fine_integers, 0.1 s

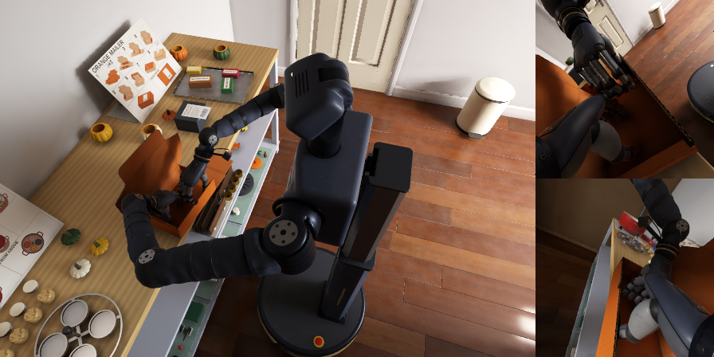R 480 -30 903, -4 23 -97, 33 92 21, 54, tips 12 13 124, 21 82 125, 4 81 125, -13 82 121, -27 84 110. L 554 44 867, 1 0 -100, 17 98 0, 56, tips 15 -12 125, 22 -85 126, 3 -81 125, -12 -82 121, -28 -84 109. Base. Camera -7 539 1951, 20 -55 -81, -95 -30 -3
48013,-3034,90319,-5057,-29968,-3446,5387,1241,1262,12406,2106,8167,12517,445,8131,12472,-1279,8166,12139,-2740,8418,10956,55366,4378,86735,2717,31233,-21,5608,1491,-1181,12458,2173,-8476,12557,348,-8102,12501,-1240,-8241,12135,-2765,-8435,10915,0,0,0

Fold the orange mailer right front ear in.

48378,-3614,92048,-4951,-29824,-3143,5319,1557,1374,12507,2104,8161,12511,441,8150,12475,-1282,8274,12142,-2732,8380,10941,55335,4563,85600,2790,31263,-2,5555,1229,-1340,12471,2176,-8416,12533,395,-8213,12550,-1236,-8248,12131,-2755,-8442,10911,4,0,-2
